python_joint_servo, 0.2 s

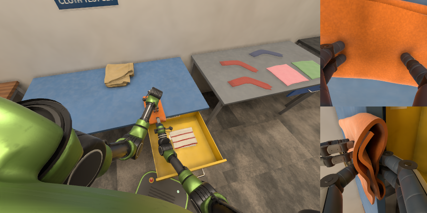R joints -50 6 59 24 43 158, 514 197 804, 75 50 -42, -35 -24 -91, 4, tips 0 -18 146, 12 4 146, -12 2 147. L joints 1 16 84 -24 -67 -142, 622 267 825, 1 0 -100, 81 59 0, 90, tips 0 54 146, 12 -53 147, -12 -53 147. Torso joints 638. Base. Head 20 55. Camera 101 26 1633, 54 20 -82, 34 -94 0
right.servo_j([-0.879, 0.112, 1.028, 0.415, 0.750, 2.750])
right.gripper.move(0.004)
right.move_thumb(0.000, -0.018, 0.146)
right.move_index(0.012, 0.004, 0.146)
right.move_middle(-0.012, 0.002, 0.147)
left.servo_j([0.010, 0.276, 1.462, -0.415, -1.165, -2.470])
left.gripper.move(0.090)
left.move_thumb(0.000, 0.054, 0.146)
left.move_index(0.012, -0.053, 0.147)
left.move_middle(-0.012, -0.053, 0.147)
torso.move(0.638)
base.move(0.000, 0.000, 0.000)
head.move(0.349, 0.959)

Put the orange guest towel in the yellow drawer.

right.servo_j([-0.878, 0.112, 1.028, 0.415, 0.748, 2.750])
right.gripper.move(0.000)
right.move_thumb(0.000, 0.015, 0.127)
right.move_index(0.012, -0.019, 0.133)
right.move_middle(-0.012, -0.022, 0.132)
left.servo_j([0.009, 0.274, 1.458, -0.418, -1.159, -2.468])
left.gripper.move(0.091)
left.move_thumb(0.000, 0.054, 0.145)
left.move_index(0.012, -0.055, 0.147)
left.move_middle(-0.012, -0.055, 0.147)
